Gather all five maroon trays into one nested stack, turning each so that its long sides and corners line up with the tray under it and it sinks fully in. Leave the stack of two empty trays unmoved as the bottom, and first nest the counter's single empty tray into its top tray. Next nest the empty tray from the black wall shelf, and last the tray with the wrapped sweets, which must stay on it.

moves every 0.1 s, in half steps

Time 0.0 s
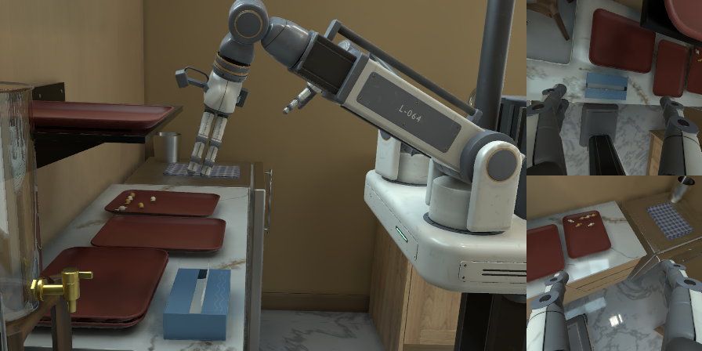C513 R522545680436572528532492594126t500425646i512574647m488574647e569512642 L470546482467591524493472596126t500575645i512426647m488426647e512502471

R502498500 L502498500t500499500i500501500m500501500
L501508514498506500500t500491500i500509500m500509500
L500522538494516500500t500488500i500512500m500512500
R500498498 L499536562490526501500t500489500i500511500m500511500
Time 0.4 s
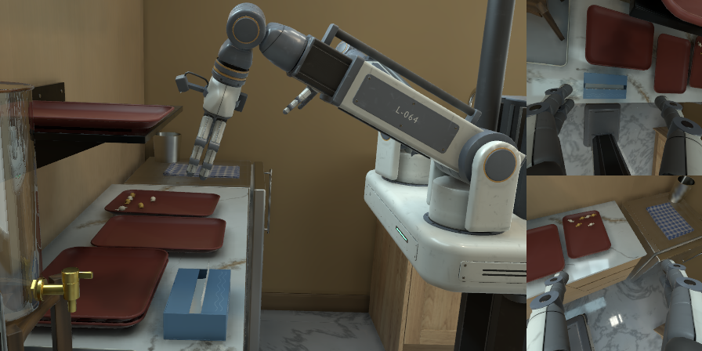C513 R522545680436572528532492594126t500425646i512574647m488574647e569512642 L470549488469592524501475597113t500566646i512436647m488436647e511503474

L500546580488532501500t500491500i500511500m500511500
L501552588488536501500t500493500i500511500m500511500
L501552590488536501500t500494500i500511500m500511500
L501552590486536501500t500494500i500511500m500511500
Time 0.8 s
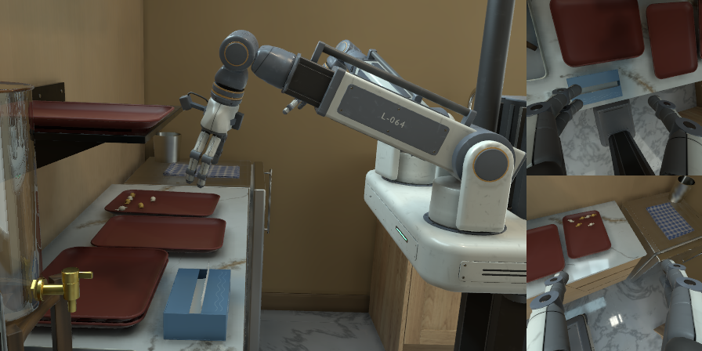C513 R522545680436572528532492594126t500425646i512574647m488574647e569512642 L470561507475594522526485595092t500557646i512448647m488448647e509511490

L501552592486536501500t500494500i500511500m500511500
L503552592488536501500t500493500i500511500m500511500
L503550590488536501500t500492500i500512500m500512500
L503550590488536501500t500491500i500512500m500512500
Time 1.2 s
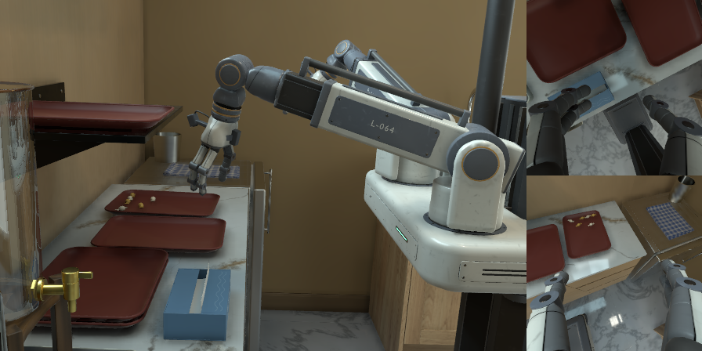C513 R522545680436572528532492594126t500425646i512574647m488574647e569512642 L470573527480596518551495586071t500549646i512461647m488461647e506520507

L503552592488536503500t500491500i500512500m500512500
L503552590486536503500t500491500i500512500m500512500
L505552590486534503500t500491500i500513500m500513500
L505552590486534503500t500489500i500513500m500513500
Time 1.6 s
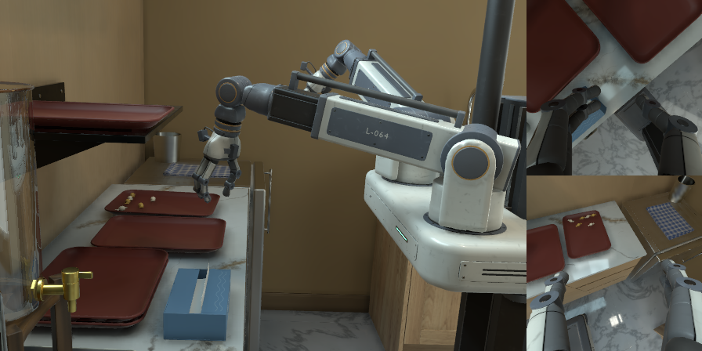C513 R522545680436572528532492594126t500425646i512574647m488574647e569512642 L471585547482598512572504569046t500538646i512475647m488475647e504528526

L505552590486534503500t500488500i500506500m500506500
L505552590486534505500t500487500i500506500m500506500
L505552590486534505500t500487500
L507552590486536505500t500496499i500505499m500505499
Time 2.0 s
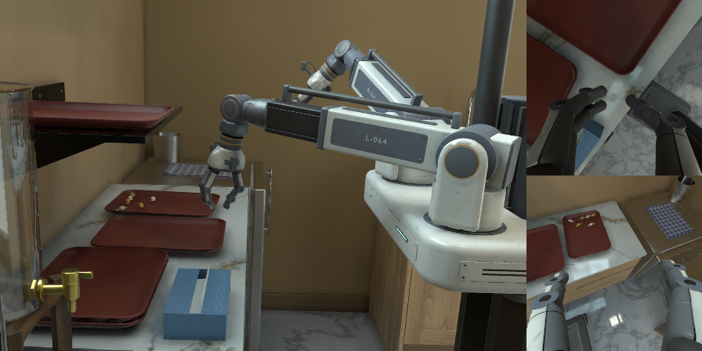C513 R522545680436572528532492594126t500425646i512574647m488574647e569512642 L472597567482598506587513547024t500523646i512482647m488482647e503537547

L507554590486536507500t500488495i500511496m500511496
L507554590486534509500t500496499i500502499m500502499
L507554590486534509500t500490497i500505498m500505498
L509552586488534509500t500501502i500495502m500495502
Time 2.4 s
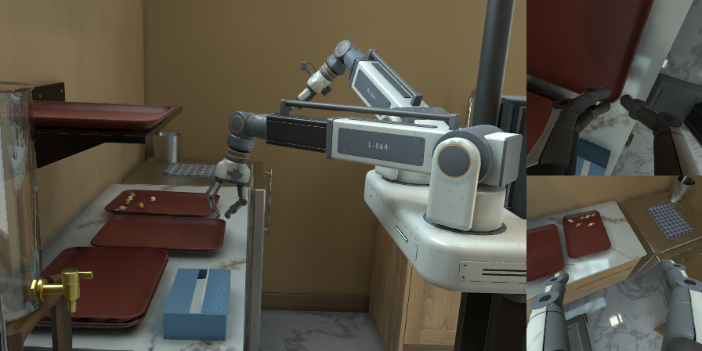C513 R522545680436572527532492594126t500425646i512574647m488574647e569512642 L473609587477597500595523521011t500516643i512488645m488488645e505548567

L508550582490532509500t500500501i500499500m500499500
L508540568492526506500t500503502i500495502m500495502
L505526546494518504500i500497501m500497501
L501512522498510502500
